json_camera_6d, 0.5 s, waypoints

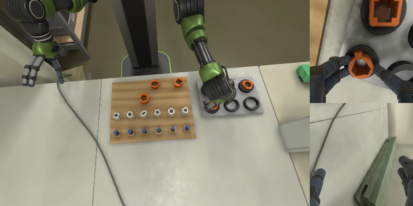R -407 -83 577, -12 97 20, -15 18 -97, 126, tips 0 -75 146, 12 74 147, -12 74 147. L 279 9 724, 2 36 93, 95 -31 10, 35, tips 0 27 145, 12 -26 146, -12 -25 146. Base. Camera 742, -6 -35 -93
{"right": {"position": [-0.407, -0.083, 0.577], "rotation": [0.982, 0.150, -0.120, -0.146, 0.185, -0.972], "gripper": 0.126, "thumb": [0.000, -0.075, 0.146], "index": [0.012, 0.074, 0.147], "middle": [-0.012, 0.074, 0.147]}, "left": {"position": [0.279, 0.009, 0.724], "rotation": [-0.326, -0.880, 0.346, 0.945, -0.310, 0.101], "gripper": 0.035, "thumb": [0.000, 0.027, 0.145], "index": [0.012, -0.026, 0.146], "middle": [-0.012, -0.025, 0.146]}, "base": [0.000, 0.000, 0.000]}

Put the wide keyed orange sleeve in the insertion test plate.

{"right": {"position": [-0.407, -0.083, 0.577], "rotation": [0.982, 0.149, -0.120, -0.147, 0.185, -0.972], "gripper": 0.126, "thumb": [0.000, -0.075, 0.146], "index": [0.012, 0.074, 0.147], "middle": [-0.012, 0.074, 0.147]}, "left": {"position": [0.279, 0.009, 0.725], "rotation": [-0.326, -0.880, 0.345, 0.945, -0.310, 0.102], "gripper": 0.046, "thumb": [0.000, 0.032, 0.145], "index": [0.012, -0.031, 0.147], "middle": [-0.012, -0.030, 0.146]}, "base": [0.000, 0.000, 0.000]}
